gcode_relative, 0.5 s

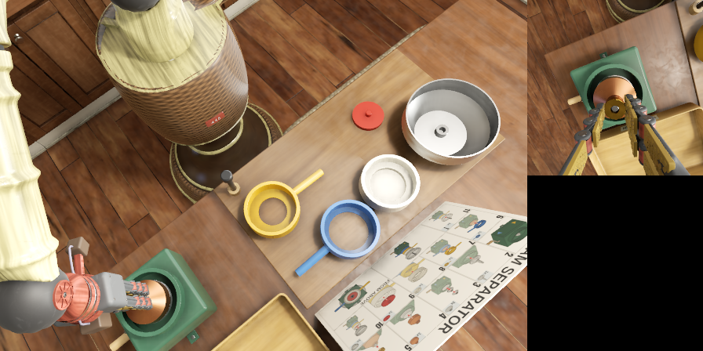R 572 -357 220, 0 0 -100, 22 97 0, 31. Camera 764 -96 939, -34 10 -94, 54 83 -11

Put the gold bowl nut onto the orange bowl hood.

G91 G1 X-1.1 Y-1.2 Z-0.2 A-0.8 B-0.2 C-54.0 S19.6
